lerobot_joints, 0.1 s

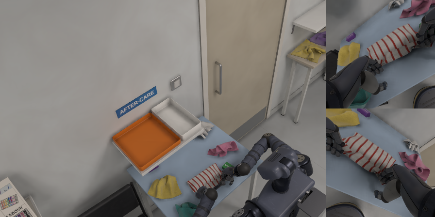R joints 63 25 -85 131 35 -102 103, 382 -9 22, -10 13 -99, 99 -7 -11, 33, tips 15 23 124, 21 71 125, 4 71 125, -13 71 122, -27 73 109. L joints 41 58 -58 140 39 -84 71, 393 163 22, -12 -12 -99, -99 7 11, 33, tips 15 -23 124, 21 -71 125, 4 -71 125, -12 -72 121, -28 -73 110. Torso joints 590. Base. Camera -274 777 1763, 60 -37 -71, -63 -77 -13
{"right_j1.pos": 63.2, "right_j2.pos": 24.8, "right_j3.pos": -84.7, "right_j4.pos": 130.8, "right_j5.pos": 35.4, "right_j6.pos": -102.0, "right_j7.pos": 102.9, "right_grip.pos": 34, "right_thumb_x.pos": 15.1, "right_thumb_y.pos": 23.1, "right_thumb_z.pos": 124.3, "right_index_x.pos": 21.2, "right_index_y.pos": 70.7, "right_index_z.pos": 124.9, "right_middle_x.pos": 4.1, "right_middle_y.pos": 71.3, "right_middle_z.pos": 125.1, "right_ring_x.pos": -12.7, "right_ring_y.pos": 71.3, "right_ring_z.pos": 121.5, "right_little_x.pos": -27.1, "right_little_y.pos": 73.2, "right_little_z.pos": 109.1, "left_j1.pos": 41.3, "left_j2.pos": 57.5, "left_j3.pos": -57.9, "left_j4.pos": 139.8, "left_j5.pos": 39.5, "left_j6.pos": -83.6, "left_j7.pos": 70.7, "left_grip.pos": 34, "left_thumb_x.pos": 15.1, "left_thumb_y.pos": -22.9, "left_thumb_z.pos": 124.0, "left_index_x.pos": 21.4, "left_index_y.pos": -70.5, "left_index_z.pos": 124.8, "left_middle_x.pos": 4.0, "left_middle_y.pos": -71.0, "left_middle_z.pos": 125.3, "left_ring_x.pos": -12.3, "left_ring_y.pos": -71.5, "left_ring_z.pos": 121.2, "left_little_x.pos": -27.8, "left_little_y.pos": -73.5, "left_little_z.pos": 109.5, "t1.pos": 590.1, "forward.pos": 0.0, "left.pos": 0.0, "turn_left.pos": 0.0}

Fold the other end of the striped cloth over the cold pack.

{"right_j1.pos": 63.9, "right_j2.pos": 24.9, "right_j3.pos": -82.1, "right_j4.pos": 130.3, "right_j5.pos": 39.7, "right_j6.pos": -102.5, "right_j7.pos": 101.9, "right_grip.pos": 38, "right_thumb_x.pos": 15.1, "right_thumb_y.pos": 21.2, "right_thumb_z.pos": 124.3, "right_index_x.pos": 21.2, "right_index_y.pos": 71.8, "right_index_z.pos": 124.9, "right_middle_x.pos": 4.1, "right_middle_y.pos": 72.4, "right_middle_z.pos": 125.0, "right_ring_x.pos": -12.7, "right_ring_y.pos": 72.4, "right_ring_z.pos": 121.5, "right_little_x.pos": -27.1, "right_little_y.pos": 74.3, "right_little_z.pos": 109.1, "left_j1.pos": 43.7, "left_j2.pos": 56.7, "left_j3.pos": -56.7, "left_j4.pos": 139.2, "left_j5.pos": 44.7, "left_j6.pos": -86.3, "left_j7.pos": 69.7, "left_grip.pos": 38, "left_thumb_x.pos": 14.9, "left_thumb_y.pos": -21.7, "left_thumb_z.pos": 124.0, "left_index_x.pos": 21.4, "left_index_y.pos": -72.2, "left_index_z.pos": 124.8, "left_middle_x.pos": 4.0, "left_middle_y.pos": -72.2, "left_middle_z.pos": 125.2, "left_ring_x.pos": -12.3, "left_ring_y.pos": -71.5, "left_ring_z.pos": 121.2, "left_little_x.pos": -27.8, "left_little_y.pos": -74.6, "left_little_z.pos": 109.5, "t1.pos": 590.2, "forward.pos": 0.0, "left.pos": 0.0, "turn_left.pos": 0.0}
